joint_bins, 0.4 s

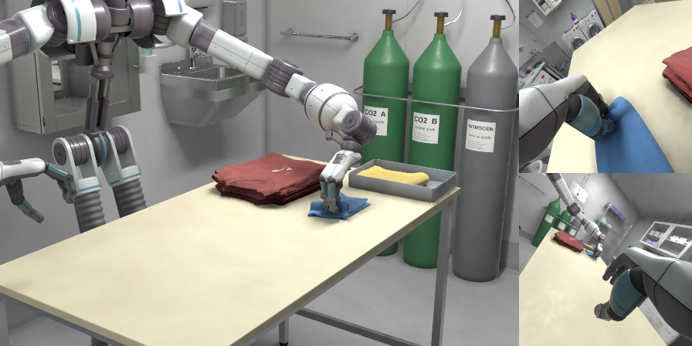R joints 45 77 -42 67 153 -79 -103, 576 -609 183, 18 46 -87, 30 81 50, 60, tips 21 18 153, 30 98 155, 6 98 155. L joints 74 31 -67 57 101 -63 -69, 820 174 30, 0 -2 -100, -17 99 -2, 4, tips 25 -41 154, 30 -66 156, 6 -64 154. Torso joints 530. Base. Camera 2035 -1505 764, -64 71 -29, 74 67 0

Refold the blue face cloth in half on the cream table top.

128 128 128 128 128 128 128 129 128 128 128 128 128 128 128 128 128 128 128 128 127 128 128 127 0 128 128 128 128 128 128 128 128 128 128 128 128 128
